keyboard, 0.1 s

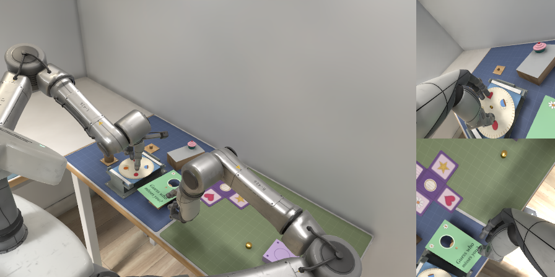R -53 717 707, -61 50 62, 35 87 -35, 15, tips 16 35 135, 26 66 136, 6 66 135, -10 44 71. L -186 717 881, 0 100 0, 34 0 -94, 40, tips 14 -22 134, 25 -79 136, 7 -79 135, -11 -44 71. Base. Camera 1614, 4 57 82, 100 -7 0

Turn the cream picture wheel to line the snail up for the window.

R> x1 L> f3 s1
